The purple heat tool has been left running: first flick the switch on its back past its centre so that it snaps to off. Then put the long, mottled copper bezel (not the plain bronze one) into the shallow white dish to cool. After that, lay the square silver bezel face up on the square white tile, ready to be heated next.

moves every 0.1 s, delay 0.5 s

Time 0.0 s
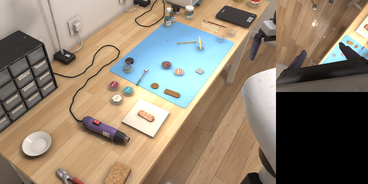C547 R612640424500600500401500483110e676614370

hold
R493502499
R481505498500500500492
R467509496500501500500
R457512494500502500489e485485520
R450515493500504500500e481490531
R446515493500505500488e477495540
R445516493500506500500e474502547
R445516493500506501489e470503547
R445516492500506501500e466504547
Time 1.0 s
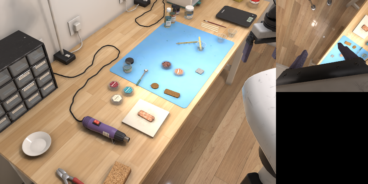C547 R603643423500600500401500484095e674612373

R445515493500507501489e461506547
R445515493500508500500e456510548
R445516493500508500488e452508543
R445516493500508500500e449510540
R445515493500508501489e448509534
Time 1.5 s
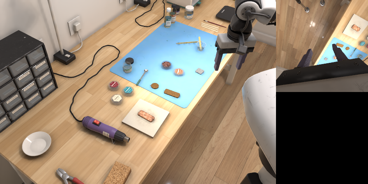C547 R575651420501600500400501494068e662609393

R445515493500508501500e447506528
R445516494501509501489e445511525
R445516493501509501500e444510520
R445516493500508501489
R446515494500508500500
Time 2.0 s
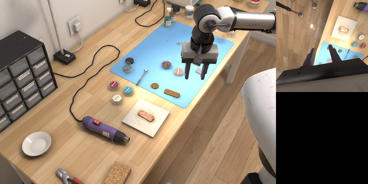C547 R548659416501600500400501508037e639612416

R446515494501508500489
R445515494501508501500
R445515494501508501500
R445515495500508501500
R445516495500507501500
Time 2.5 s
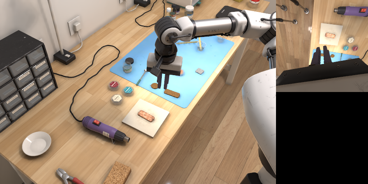C547 R520667413501600499402501522011e611616428

R446518495501507501500
R446519495501506501500
R447521495501505501500
R449524495500504501500
R454530496500503501500
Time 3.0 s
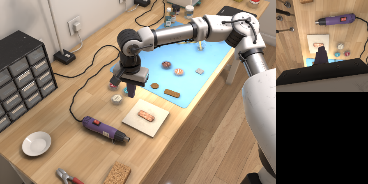C547 R492674409501600499407501536000e582618428

R461534497
R474534499
R487530500
R496521502
hold
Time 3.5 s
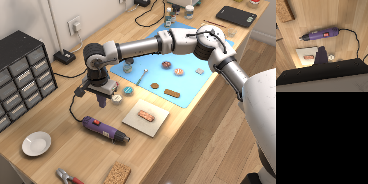C547 R465685406501600500410501544000e556625422

hold
hold
hold
hold
R500500501
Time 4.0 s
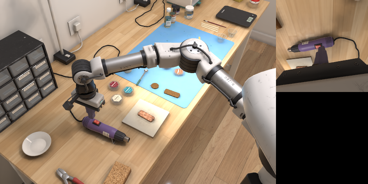C547 R456700405500600500411501545000e545634417

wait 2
R501501501
R505505504
R509511507
R507519506
R503525503
R500525500
R502523499
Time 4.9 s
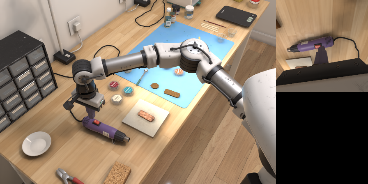C547 R456700406500600500411500545000e545635417

R502526500
R502529500
hold
hold
R503517500
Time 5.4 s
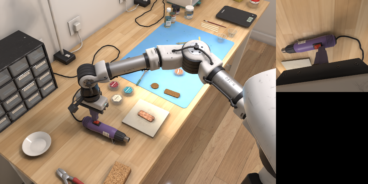C547 R458706408499600500411499545000e547638419

R505506500500501498510
R511495502500506500507
R518486504500512503513
R521483505499516505500
R520485504498518506512
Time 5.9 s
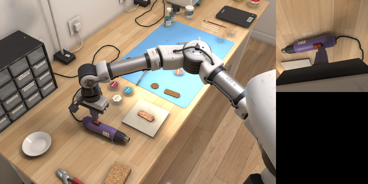C547 R458706408498600500411499545000e547638419

R520490504498518506500
R520492505498518506524
R519494505498518506500
R518496505498518506507
R517498505498517506500
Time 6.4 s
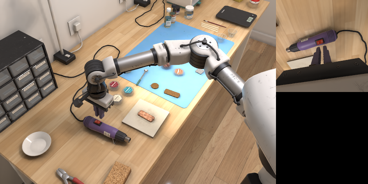C547 R465701409494600499420496560004e558633425

R517498505498517506506
R517498505498518505500
R517498505498518505507
R517499505498518506500
R517500505498518506507
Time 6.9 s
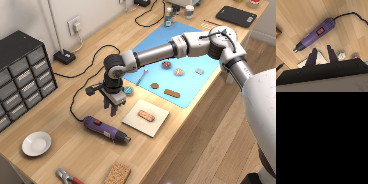C547 R473698411484599500441491580035e571630429

R517500505498518506500
R517500505498518506500e524492500
R518500506498517506500
R518501506498517506500
R518501506498518506500
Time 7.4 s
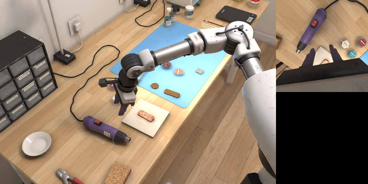C547 R482697414474597503470489595048e584627431

R518502505498518506500
R519502506498518505500
R520503506498518505500
R521504507499518506500
R522507507499518506500
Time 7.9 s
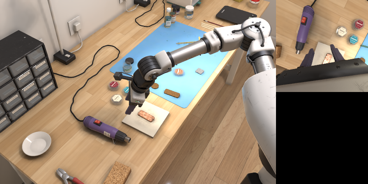C547 R491697417466593510501490600055e597624432

R523511507498518506500
R523516506498516505500
R517520504499511503500
R509521502
R503515501
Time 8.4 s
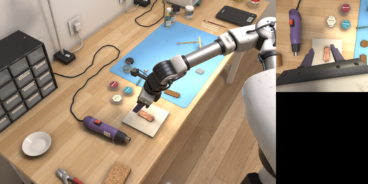C547 R501698420461590519534495594055e609623431

hold
hold
R500500500
hold
hold
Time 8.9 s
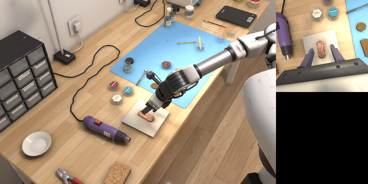C547 R510706423459588526554500584055e617629431

R495506498500502500500
R490512496500504500500e483507505
R491517496500504500500e485510506
R497517498e492512504
R500514500500501500500e498510503
R500510500e497506501
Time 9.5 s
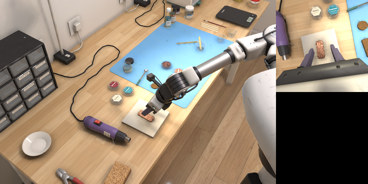C547 R510708423460588526554500584055e617630431

R500505500
hold
hold
R500500500500500500460
R500500500500500500460
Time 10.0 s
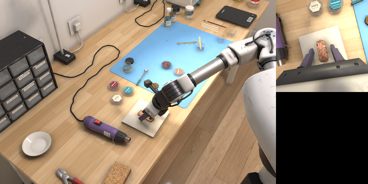C547 R507715422461588528558500581055e611635433

R500500500500500500460
R500500500500500500460
R500500500500500500466
hold
hold
hold
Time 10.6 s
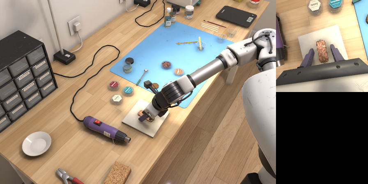C547 R507716422461588528558500581041e611635433

hold
hold
R499500499
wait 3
R500488500
R497474499
R487463496
